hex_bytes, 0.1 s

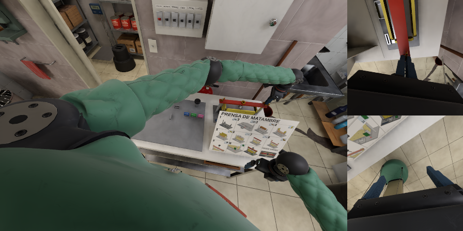R 427 694 93, 0 100 0, 88 0 -48, 110. L 626 667 525, 0 100 -2, 50 2 86, 4. Base. Head 29 57. Camera 855, -1 84 54, 100 1 0

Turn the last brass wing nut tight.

8008008008008008000008028068018177FBA91FF2800800800800800
